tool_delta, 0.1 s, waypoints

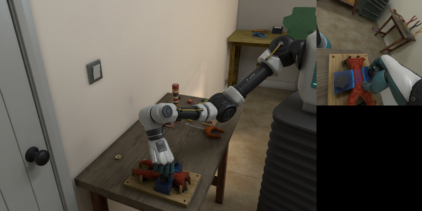R 1 670 789, -5 99 11, 40 12 -91, 26, tips 15 19 124, 16 78 126, 6 44 74, -10 40 66, -22 39 59. Base. Camera 755, -2 44 90, 100 4 0

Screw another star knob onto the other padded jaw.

R482519500488499496499t499500500i499497500m500500499r500501499l501500499 B500500500
